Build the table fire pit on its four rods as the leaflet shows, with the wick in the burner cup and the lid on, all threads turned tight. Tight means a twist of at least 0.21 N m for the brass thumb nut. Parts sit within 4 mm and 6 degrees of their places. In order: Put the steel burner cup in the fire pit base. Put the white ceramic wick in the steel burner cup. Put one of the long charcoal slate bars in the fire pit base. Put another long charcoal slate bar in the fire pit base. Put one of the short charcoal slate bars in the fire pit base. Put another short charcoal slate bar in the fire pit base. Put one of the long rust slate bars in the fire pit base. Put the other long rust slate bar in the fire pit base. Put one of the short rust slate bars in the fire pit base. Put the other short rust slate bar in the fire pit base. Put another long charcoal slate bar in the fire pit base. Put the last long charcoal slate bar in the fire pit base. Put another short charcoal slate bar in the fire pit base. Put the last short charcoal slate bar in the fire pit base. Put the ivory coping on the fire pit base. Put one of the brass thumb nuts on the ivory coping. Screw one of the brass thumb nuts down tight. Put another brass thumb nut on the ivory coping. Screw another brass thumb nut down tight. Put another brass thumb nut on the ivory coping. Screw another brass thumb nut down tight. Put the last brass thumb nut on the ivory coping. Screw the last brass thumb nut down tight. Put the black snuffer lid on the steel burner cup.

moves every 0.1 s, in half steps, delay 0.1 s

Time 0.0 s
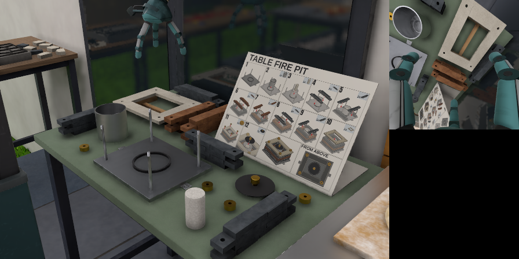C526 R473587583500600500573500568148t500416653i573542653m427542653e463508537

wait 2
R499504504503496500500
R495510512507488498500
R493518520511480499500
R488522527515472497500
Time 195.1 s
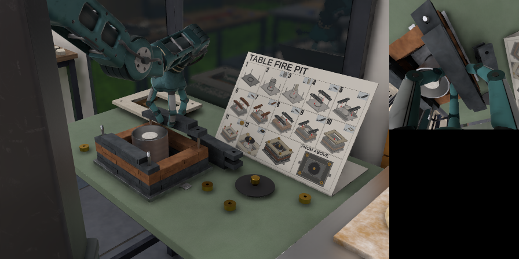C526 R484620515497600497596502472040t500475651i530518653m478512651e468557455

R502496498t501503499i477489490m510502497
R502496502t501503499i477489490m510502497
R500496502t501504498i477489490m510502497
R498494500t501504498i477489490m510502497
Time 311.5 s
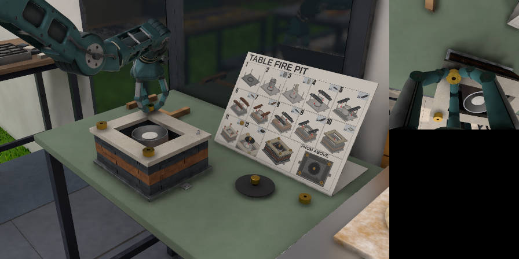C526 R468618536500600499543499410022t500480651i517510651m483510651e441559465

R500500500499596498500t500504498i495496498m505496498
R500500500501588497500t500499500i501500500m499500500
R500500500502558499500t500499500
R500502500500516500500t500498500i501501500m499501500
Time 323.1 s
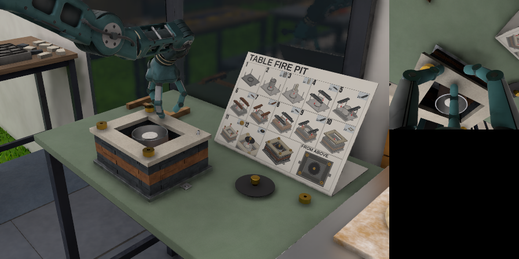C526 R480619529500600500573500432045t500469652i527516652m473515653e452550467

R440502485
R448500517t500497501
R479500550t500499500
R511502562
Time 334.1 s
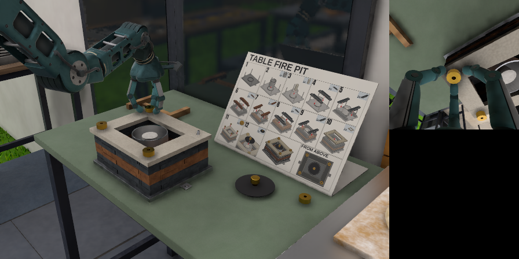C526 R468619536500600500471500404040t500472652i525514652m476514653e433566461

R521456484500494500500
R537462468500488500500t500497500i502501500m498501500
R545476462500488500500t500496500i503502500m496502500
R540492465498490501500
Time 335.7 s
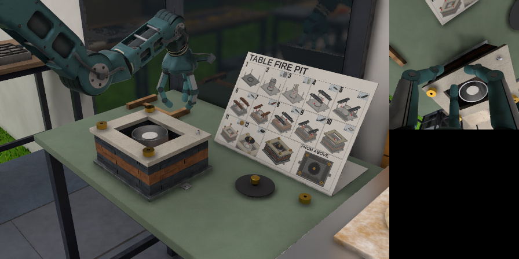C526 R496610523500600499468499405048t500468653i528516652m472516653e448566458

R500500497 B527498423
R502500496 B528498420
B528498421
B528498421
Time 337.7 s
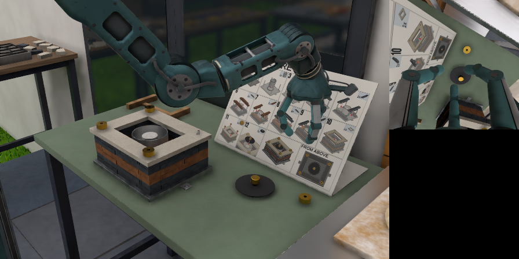C526 R569611470500600499423499437048t500468653i528516652m472516653e493566442

R504568441500492500500
R502586464500492500500
R501588481
R499574491
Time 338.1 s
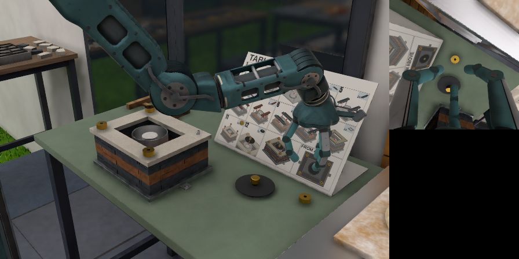C526 R570623458499600500426499432048t500468653i528516652m472516653e493568436

R500556496
R501530498
hold
hold
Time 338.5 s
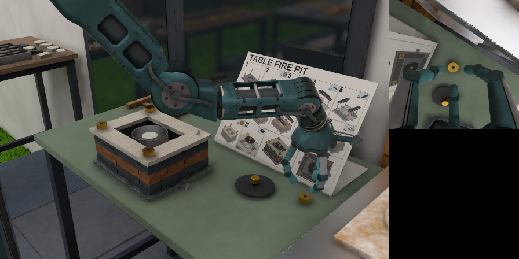C526 R570636457499600499427499432048t500468653i528516652m472516653e493567435

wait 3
R499500502
R499500502
R499500502
hold
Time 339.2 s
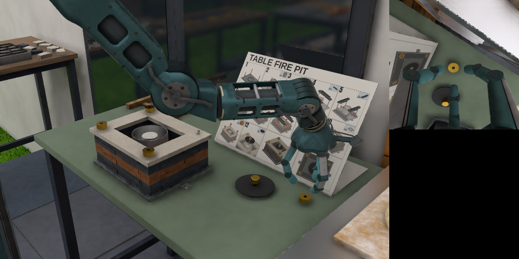C526 R570635457500600499427499432048t500468653i528516652m472516653e493567436

hold
R497522501
R497544503
R497550503
R499542502501498498500t500503500i498499500m503498500
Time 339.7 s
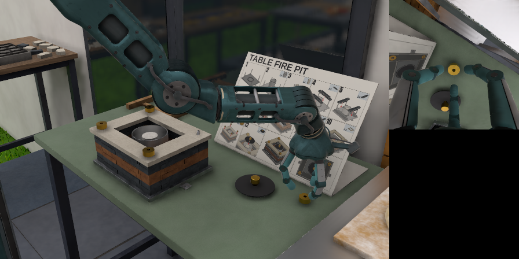C526 R570641458499600499427499432048t500468653i528516652m472516653e494567436

R500534500t500509500i493496500m508495500
R500526500t500512500i490494500m511494500
R500514500t500512500i490494500m511493500
Rt500502499i498499499m504498498
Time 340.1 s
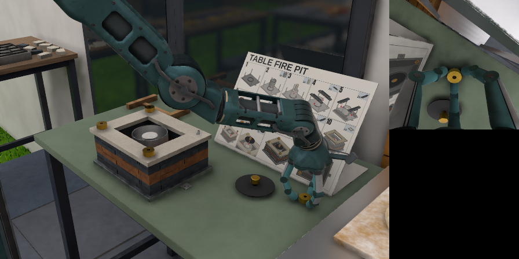C526 R570648458500600500427500431030t500478653i521512653m480512653e497565436

Rt500507496i490494495m511494494
Rt500514492i481489489m519489489
Rt500514494i483490491m516491491
Rt500512495i484491492m515491492
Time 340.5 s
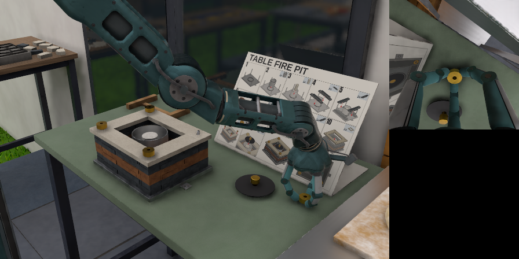C526 R570648458500600500427500431023t500481651i518511652m484509651e497564436

hold
hold
R500478500
R499454502
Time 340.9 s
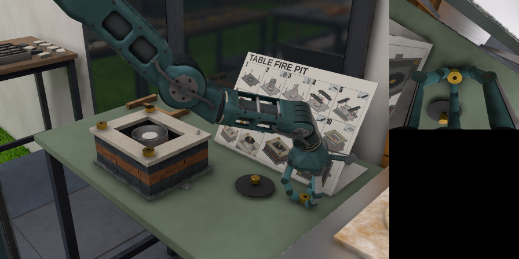C526 R570648458500600500427500431023t500481651i518511652m484509651e497564436

R489426506500496500500
R473408513500492500500t500512495i483489491m516491492
R450408523500484500500t500514494i480488489m518490490
R431422532499476502500t500516492i478487487m520489488
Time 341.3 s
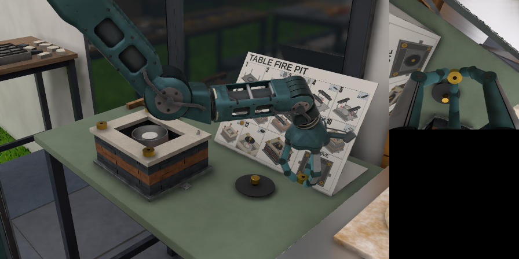C526 R566632459501600500430501429023t500481651i518511652m484509651e490570436

R415438539499470502500t500517491i477486486m521488487
R408446540501468503500i477486486
R402456540501464503500t500516492i477486486
R398462538499460502500
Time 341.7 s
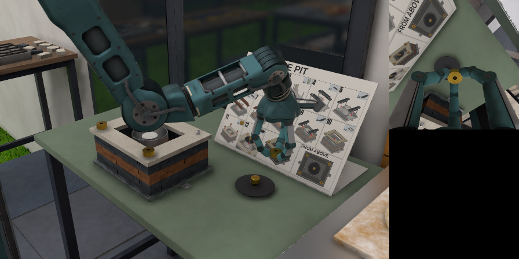C526 R549619467501600500446500416022t500481651i518510652m484509651e478576436

R396470538499456502500
R397474540499454502500
R398476545501448503500
R400480550501442503500
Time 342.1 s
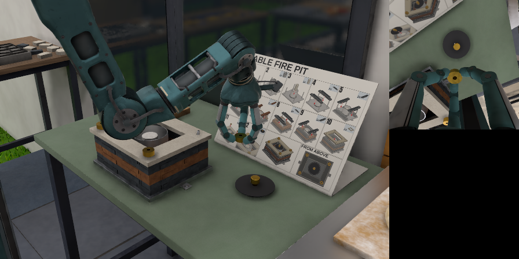C526 R530613474501600499470500404022t500481651i518510652m484509651e467581437

R410484556501438503500
R419488562499438502500
R434492562499442502500
R450496555501450503500
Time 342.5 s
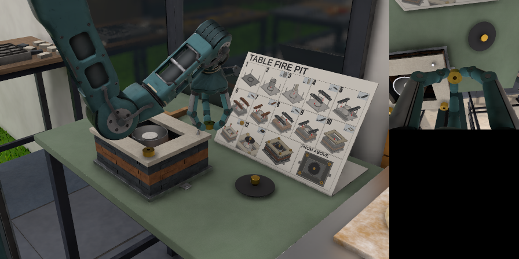C526 R510610486501600499517499401022t500481651i518510652m484509651e462582439

R465498544502462501500
R475500531502474501500
R485500516i477485486m521489488
R495500507501496503500i477485486m521489488
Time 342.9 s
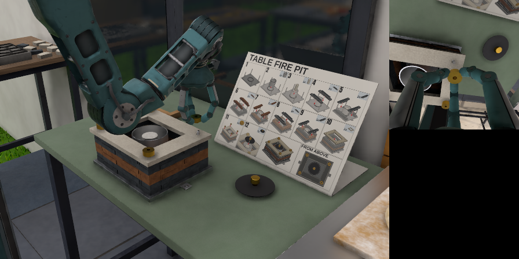C526 R503609495501600500541499409022t500481651i518510652m484509651e462581443

Ri477485486m521489488
Ri477485486m521489488
Ri477485486m521489488
R505506504i477485486m521489488
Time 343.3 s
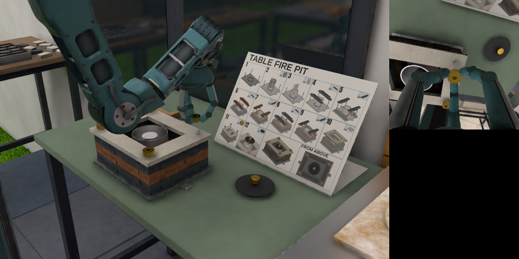C526 R502609495500600500541500409022t500481651i518510652m484509651e463581443

R508514507i477485486m521489488
R510518508i477485486m521489488
R509520506501500498500i477485486m521489488
R505520504i477485486m521489488
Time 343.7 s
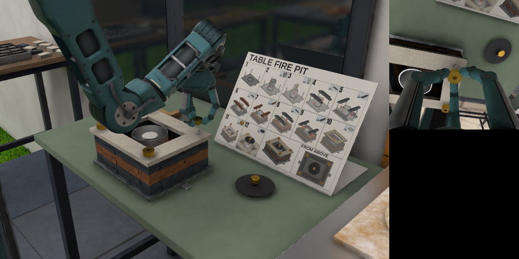C526 R504612496500600500541500409022t500481651i518510652m484509651e463581444

R501518503i477485486m521489488
R501516503i477485486m521489488
R500514500i477485485m521490488
R500514500t501516492i477485485m521490488
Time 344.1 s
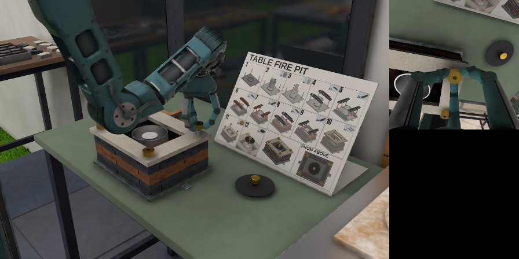C526 R504616497500600500541500409022t500481651i518510652m484509651e462581443

R500512500t501516492i477485485m521490488
R500508500t501516492i478485485m521490488
Rt501516492i478485485m521490488
Rt501516492i478485486m521490488
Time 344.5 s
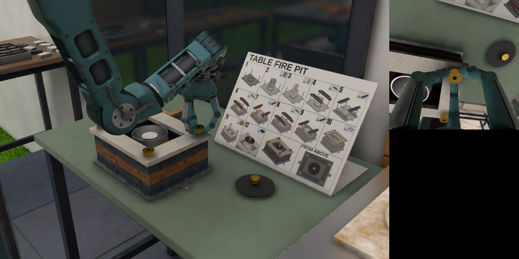C526 R505618497500600500541500409022t500481651i518510651m484509651e462581443

R500498500t501516492i478485486m522490488
R500498500500506500500t501516492i478485486m521490488
R500498500500536500500t501516492i478485486m521490488
R499498502500570500500t501516492i478485486m522490488
R499498502500590500500t501516492i478485486m522490488
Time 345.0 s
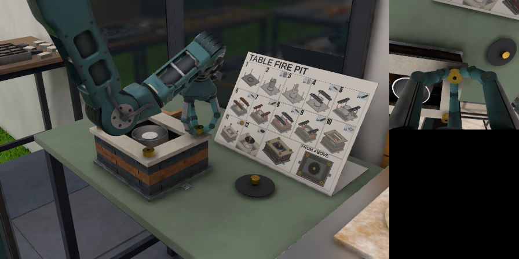C526 R505618497500600500532500405022t500481651i518510651m484509651e460582442

R500500500500592500500t501512494i483488490m517492491
R500500500500592500500t500504498i494496497m506497497
R502498501500586500500t500499500i501500500m499500500
R502498501501556498500t500499500m499501500
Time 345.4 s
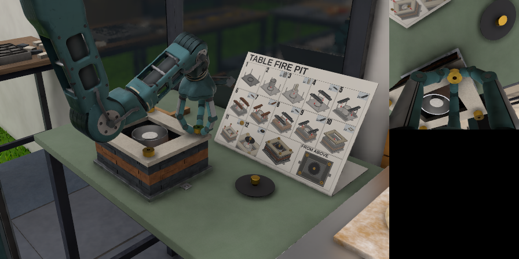C526 R505618497500600500469500405023t500481651i518511651m484509652e454583438

R500500500501516498500t500499500i501501500m499501500
R499500497500462500500t500498500i501501500m499501500
R499500497499418502500t500494500i505503500m494503500
R500498500500396500500t500491500i507504500m492505500
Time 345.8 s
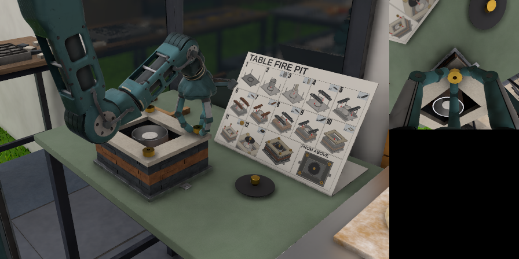C526 R505618497500600500456500410028t500478652i520512652m481511652e452584438

R502498501500390500500i505503500
R502498501500390500500t500495501
R503498499500398500500
R502498501500436500500
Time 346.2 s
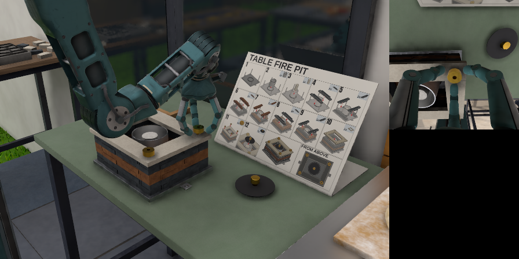C526 R505618497500600500520500402043t500470652i526515652m474515652e460582442

R500498500499474502500
R500500500499496502500i501500501
hold
R505500498
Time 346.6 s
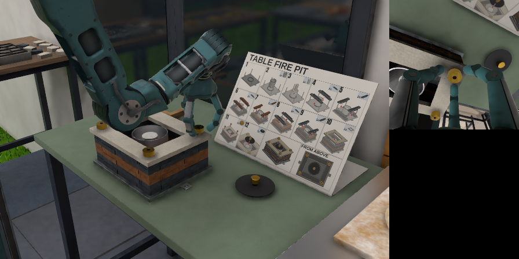C526 R505618497500600500557500418045t500469653i526515652m473515652e464580445

R535500488
R564500476
R556500462
R527500450
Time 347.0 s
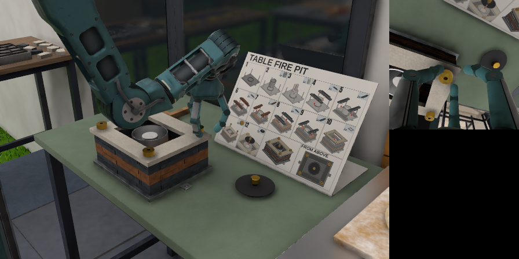C526 R509618495500600500556500417046t500467653i527516653m473515652e468579445

R484500448t500503499
R455500458
R440500484
R446500517
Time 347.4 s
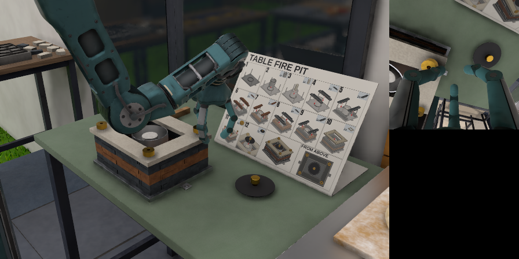C526 R512618485500600500555500417043t500472651i527516653m473515652e466580441

R480500544
R515502554500500500500t500498501
R547502538
R566500518
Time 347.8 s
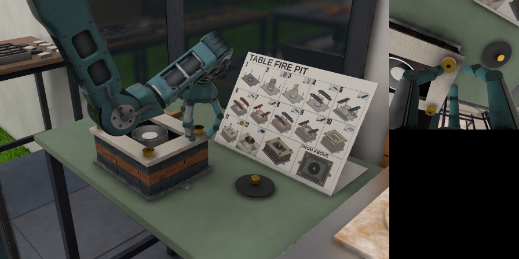C526 R505618491499600500556500417047t500467653i527516653m473515652e464581442

R554502483t500506499
R527502455t500507498
R485500446t500505499
R453498457t500504499
